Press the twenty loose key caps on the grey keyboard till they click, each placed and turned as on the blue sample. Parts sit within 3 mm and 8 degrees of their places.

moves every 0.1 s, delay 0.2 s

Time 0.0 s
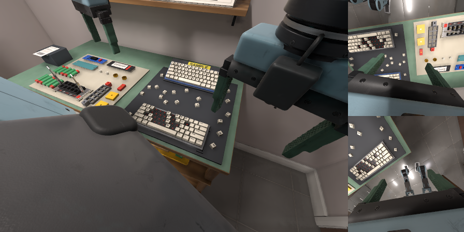C551 R531541278500600501571501430110e587521237 L449541352500600499429501570110e388493304 E545551

hold
B501501505
B504505516
B508510532
B511515547
B514519559
B516522567
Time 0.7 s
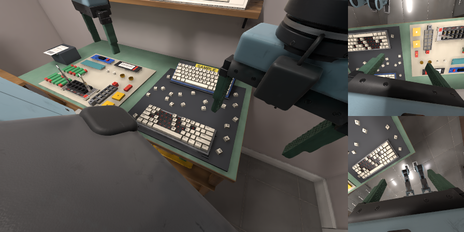C550 R531541278500600501571501430110e587521234 L449541352500600499429500570110e390493305 E544551

B516523570
B516523570
B515522566
B513519559
B511515548
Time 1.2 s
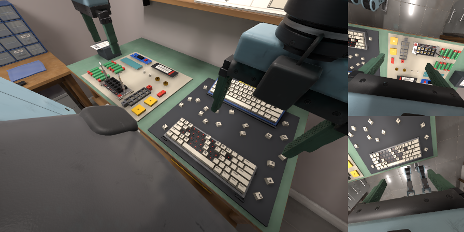C551 R531541278500600501571501430110e588521232 L449541352500600499429501570110e391493305 E545551

B508510534
B504505517
hold
hold
hold
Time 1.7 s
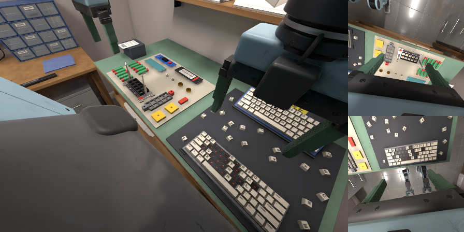C551 R531541278500600501571500430110e587521236 L449541352500600499429501570110e389493304 E545551

hold
hold
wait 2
E497500
E480500
E450501
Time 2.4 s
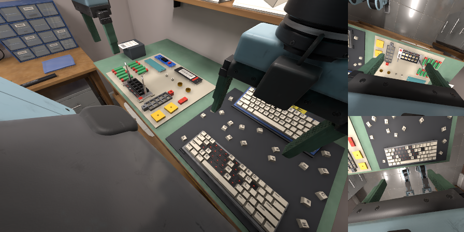C551 R531541278500600501571501430110e587521237 L449541352500600499429501570110e388493304 E545551

E415501
E388502
E376502
E382502
E404501
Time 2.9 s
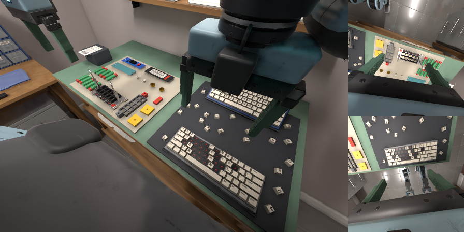C551 R519541284500600501585501448110e583521256 L423541337500600499415501553110e374493277 E532551

E439500
hold
hold
hold
hold
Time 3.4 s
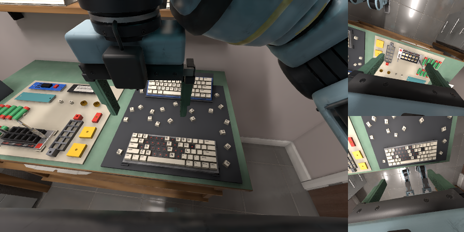C551 R489541286499600501600501499110e557520294 L378541282501600499400501502110e367493206 E501551

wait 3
L500501500
L499503500500500499500
L498506500501500497500
L497509500501500496500
L497513500501501495500e490518498
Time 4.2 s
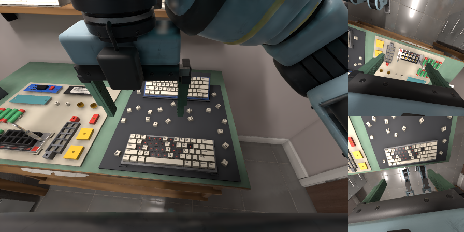C551 R488541286499600501600501500110e557520295 L377541281502600499400502501110e367493204 E500551

L497516501501501494500e487524499
L499520502502502493500e486528500
L501523504502502492500e486530502
L505526507502504491500e486534505
L508528510501505490500e487536510
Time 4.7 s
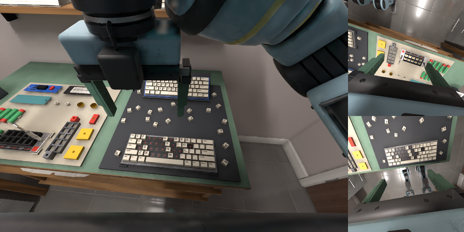C551 R488541286499600501600501500110e557521295 L376550281513599502401513503110e362503203 E500551

L514530513501507490500e488538515
L520530515502508490500e490539519
L526529519502510491500e492539524
L532527522502512492500e494539531
L538525524502514493500
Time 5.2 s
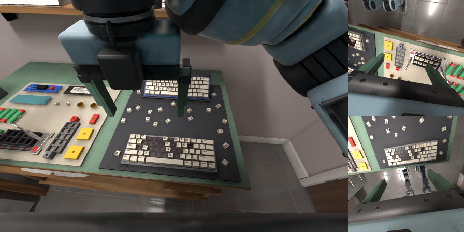C551 R488541286499600501600501500110e557520295 L384565288531595502406531515110e355523209 E500551

L544521525503516493500e502532540
L548518524503517495500e506526543
L554515524503519496500e510520547
L557511524504520498500e514513550
L554504521505520500500e518506550
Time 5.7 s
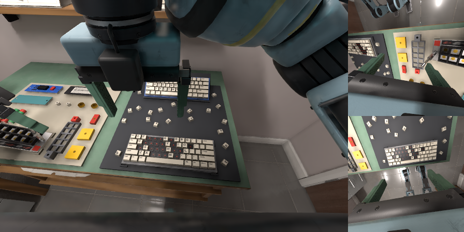C551 R488541286499600501600501500110e557521295 L406577300541591496418539542110e356541230 E500551

L553502517505520503500e521500549
L551500514505520505500e522494545
L547498512506519506500e524489542
L543497510506518507500e525485538
L539496507506517508500e525482534
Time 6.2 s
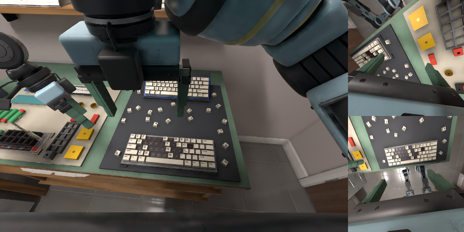C551 R488541286499600501600501500110e557521295 L432579309535593489436532570110e366544256 E500551

L534495506506515509500e527478531
L530496505506514510500e525478526
L525496504506512509500e523479521
L520497502506510508500e520482516
L516496502505509508500e519482514
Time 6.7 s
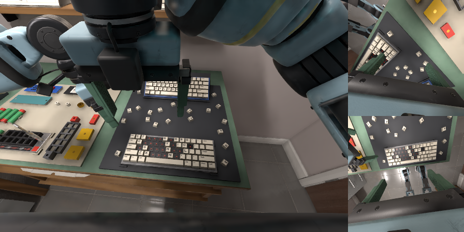C551 R488541286499600501600501500110e557520295 L454577313515599492459513590110e380533274 E500551

Re501500500 L512497502504508507500e517484511
L509498502503506505500e513486507
L506498501502504504500
L503498501
L502500500501501501500
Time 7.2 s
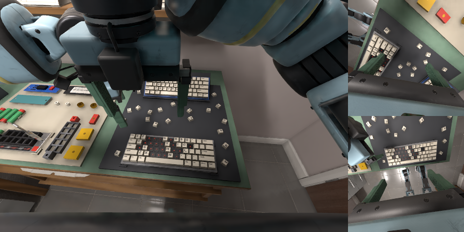C551 R488541286499600501600501500110e557521295 L461575314502600498471502596110e389524281 E500551

hold
L500500500
hold
R500500500500500500460 L500500500500500500460
R503502503500497500460 L501501500500500500460
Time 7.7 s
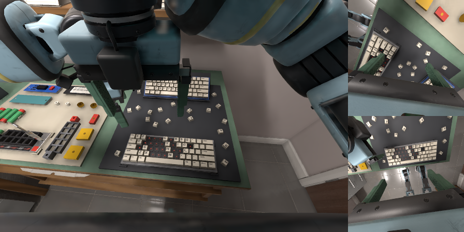C551 R488541286499600501600501500110e557520295 L462575314500600500473500596110e391523282 E500551

R506506506500493500460e511501501 L502502501500501500460
R513512512500487500460e521499501 L504504502500504500460
R520518518500480499460e529497500 L507505502500506500460
R526523524499473500462e537496498 L509508502500507500468
R530526528499469500500e540496496 L510509502500508500500
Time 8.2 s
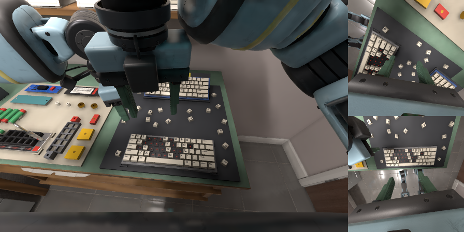C551 R491544289499600501599501511063e561521295 L462576315500600500476500597057e392524282 E500551

R532526530500468500500e540496494 L511508502500509500500
R531527529500467500500e535505495 L511508502500509500500
R531528529500466501500e530517497 L511509502500509500500
R531528530500466501500e528522497 L510509503500509500500
R532528530500467500500 L511509503500509500500
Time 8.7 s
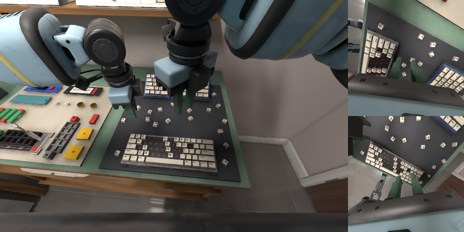C551 R508558304500600500575500566025e581520293 L468580316500600500492500600025e396526285 E500551

R532528530500467500500 L510510502500509500500
R531527530500467500500 L510508503500509500500
R531528529501467500500e520516493 L510509503500509500500
R531528530501466500500e517512493 L511509502500509500500
R531528530500466500500 L511509502500509500500
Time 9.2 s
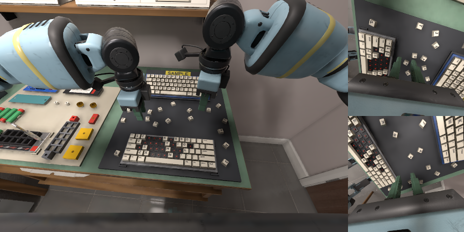C551 R525573320500600500523501597025e594532291 L474585317500600500509500600025e401528288 E500551

R531528529500466500500 L511510502500509500500
R531527529501467501500 L511510503501509500500
R528522527501470501500 L509509503501508500500
R525518524501473500500 L508508502500507500500
R518511518501480500500 L506505501500505500500
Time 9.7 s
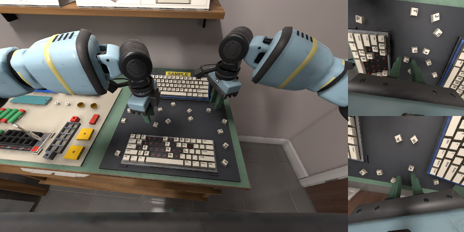C551 R542589336500600500462500593025e601540288 L480591319500600500526500597025e407531291 E500551

R511505512501487500500 L504502501500503500500
R505500506500493500500
L501500500
hold
hold
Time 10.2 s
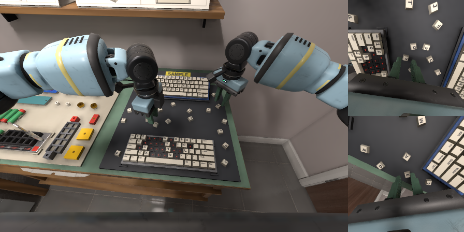C551 R549593343500600500439500579025e602542287 L482593319500600500532500595025e409533292 E500551

R500500500
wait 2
L500506500
L501513499500501500500
L502519499
L501520499e502507501
L500518500
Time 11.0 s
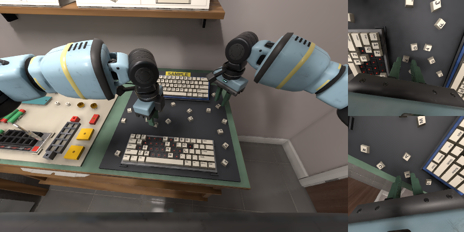C551 R549593343500600500439500579025e602542287 L482595319500600500533500595025e410534293 E500551

L500511500
L500506500
hold
hold
L500502500
L500501500
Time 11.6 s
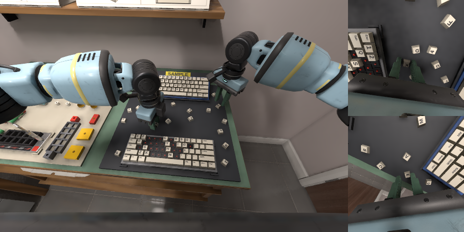C551 R549592343500600500439500579025e602542287 L483602319500600500533500594026e410537293 E500551

hold
hold
L500500500500500500489
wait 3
L500496499500499500500
L501489499500497500496
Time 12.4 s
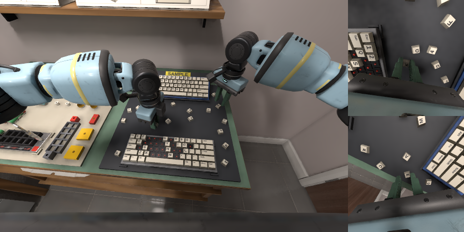C551 R549593343500600500439500579025e602542287 L483602319500600500533500594018e410537293 E500551

L503481497501491500500
L505476494500483500500
L508479489500476500500
L512486484500470500500e505488501
Re501496500 L515493481500466499500e508491501
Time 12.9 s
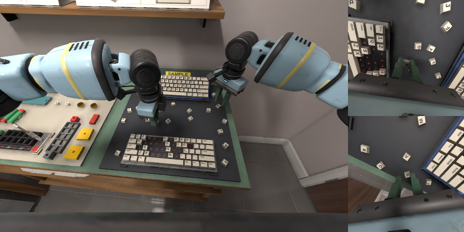C551 R549593343500600500439500579025e602542287 L484594317500600500515500599017e410534293 E500551

L516498479499464499500e511496503
L516500479499464500500e511496503
L516500479500464500500
L517500479500464500500
L517500478500464499500
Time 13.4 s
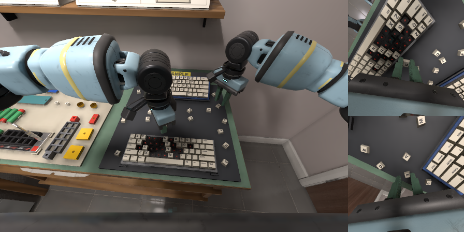C551 R549592343500600500439500579025e602541287 L492591306500600500453500589017e415529294 E500551

L517501478500464499500
L517502479500464499500e517497503
L515504480499466500500e516496502
L513505483499470500500
L511505487500476499500
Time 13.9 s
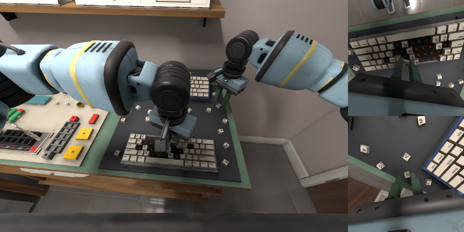C551 R549592343500600499439500579025e602541287 L501591294500600500409500541017e423527295 E500551

L507506490500484500500
L504501495500492500500
hold
L500499500500499499500
hold
